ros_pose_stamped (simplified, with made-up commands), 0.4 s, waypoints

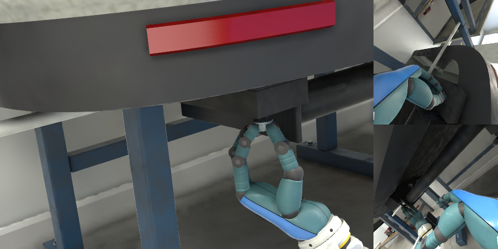R 346 47 98, 12 99 0, 99 -12 0, 96, tips 15 -12 123, 21 106 124, 4 106 125. L 450 246 175, -1 0 100, -89 -46 -1, 6, tips 17 -36 123, 23 -58 124, 6 -57 123. Base. Camera 8 667 363, 79 -56 -27, -60 -80 -11
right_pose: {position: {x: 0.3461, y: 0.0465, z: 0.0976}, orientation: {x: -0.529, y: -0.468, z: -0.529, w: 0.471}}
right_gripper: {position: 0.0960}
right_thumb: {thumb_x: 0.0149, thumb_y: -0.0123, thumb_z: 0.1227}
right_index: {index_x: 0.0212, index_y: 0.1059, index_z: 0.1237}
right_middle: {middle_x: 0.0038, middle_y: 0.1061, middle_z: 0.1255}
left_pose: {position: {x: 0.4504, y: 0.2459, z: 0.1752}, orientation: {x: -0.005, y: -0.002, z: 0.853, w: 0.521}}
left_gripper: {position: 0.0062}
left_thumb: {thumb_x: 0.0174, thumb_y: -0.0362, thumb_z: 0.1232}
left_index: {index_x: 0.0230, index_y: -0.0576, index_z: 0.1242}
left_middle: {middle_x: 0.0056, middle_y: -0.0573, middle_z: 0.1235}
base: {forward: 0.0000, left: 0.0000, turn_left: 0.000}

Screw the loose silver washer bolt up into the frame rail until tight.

right_pose: {position: {x: 0.3462, y: 0.0463, z: 0.0976}, orientation: {x: -0.528, y: -0.468, z: -0.529, w: 0.471}}
right_index: {index_x: 0.0212, index_y: 0.1063, index_z: 0.1248}
left_pose: {position: {x: 0.4526, y: 0.2462, z: 0.1750}, orientation: {x: -0.003, y: 0.003, z: 0.994, w: 0.108}}
left_gripper: {position: 0.0000}
left_thumb: {thumb_x: 0.0170, thumb_y: -0.0452, thumb_z: 0.1204}
left_index: {index_x: 0.0223, index_y: -0.0532, index_z: 0.1229}
left_middle: {middle_x: 0.0053, middle_y: -0.0539, middle_z: 0.1224}
